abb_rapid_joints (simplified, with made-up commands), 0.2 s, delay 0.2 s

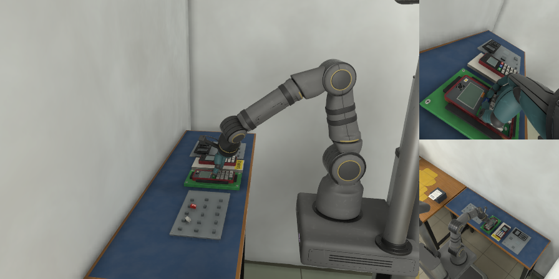R joints -8 4 4 120 -42 55 133, 450 -20 24, 30 12 -95, -1 -99 -13, 4, tips 15 26 91, 16 48 91, 5 37 57. Torso joints 400. Base. Camera 277 1026 538, 17 -92 -35, -98 -18 0
MoveAbsJ [-7.5,4.4,3.6,120.2,-41.8,54.6,133.2], v10, fine, tool0;
g_MoveTo 4.0;
Set_thumb [14.7,25.6,90.5];
Set_index [16.0,48.0,91.1];
Set_middle [5.4,36.5,57.5];
Set_torso [400.4];
Set_base [0.0,0.0,0.0];

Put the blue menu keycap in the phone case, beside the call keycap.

MoveAbsJ [-7.4,4.5,3.5,120.1,-41.8,54.5,133.1], v10, fine, tool0;
g_MoveTo 8.0;
Set_thumb [14.6,22.4,90.8];
Set_index [16.0,50.4,91.2];
Set_middle [5.3,36.5,57.4];
